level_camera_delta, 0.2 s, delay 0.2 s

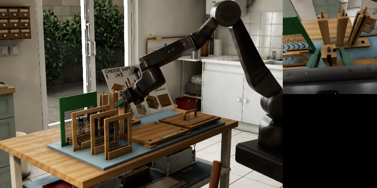R -83 373 1599, -59 58 56, 69 0 72, 50. Base. Camera 535, 0 20 98, 100 0 0

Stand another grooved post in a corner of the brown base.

R510464490502492503500 B500500500
